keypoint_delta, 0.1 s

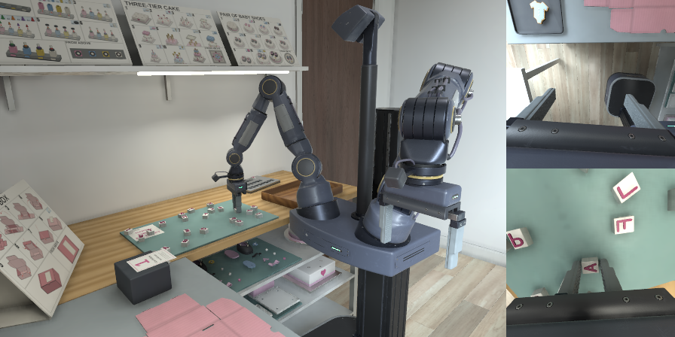R -87 511 1411, 0 100 0, -39 0 92, 31. L 274 288 562, 0 100 0, -56 0 83, 110. Base. Camera 1339, -1 23 97, 100 4 0

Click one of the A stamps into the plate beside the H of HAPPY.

R500500500488500528512500472 L500500500500500500500500500 B500500500
